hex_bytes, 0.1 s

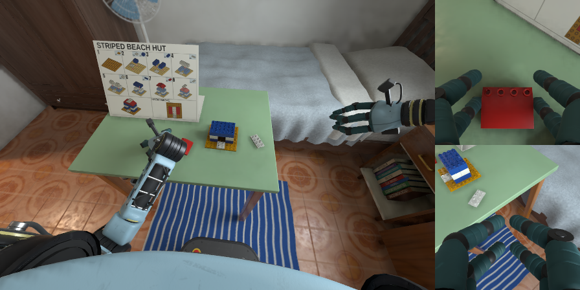R 369 358 349, -53 67 52, 70 0 71, 4, tips 19 -10 131, 19 10 131, -19 11 131, -19 -11 131. L -237 508 382, -49 64 58, 77 1 64, 57, tips 19 37 131, 19 -37 131, -19 -39 131, -19 39 131. Base. Camera 1262, 0 81 58, 100 0 0

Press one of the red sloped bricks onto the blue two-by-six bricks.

800800800800800800F538008008008008008008008008008008008008468267B27BB80183A7BC800800800800800800800800800800800800800800800
